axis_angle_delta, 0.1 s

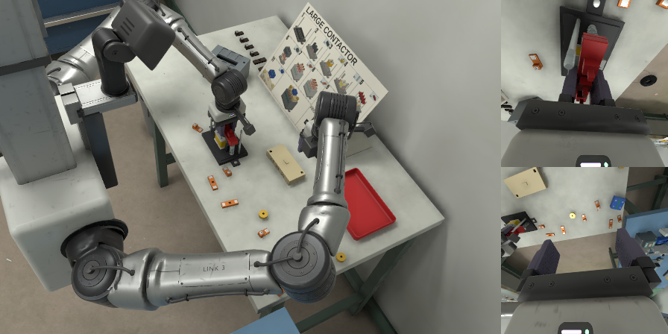R 547 -168 303, 0 0 -100, 0 -100 0, 94. L 486 174 79, 0 2 -100, -100 -2 0, 25. Base. Camera 40 -660 1188, 33 49 -81, 89 -45 9

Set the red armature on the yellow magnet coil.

right position: 0.0 0.0 0.0
left position: 0.0 0.0 -0.2; rotation: 0.99 -0.10 0.00 0.7; gripper: 3.5
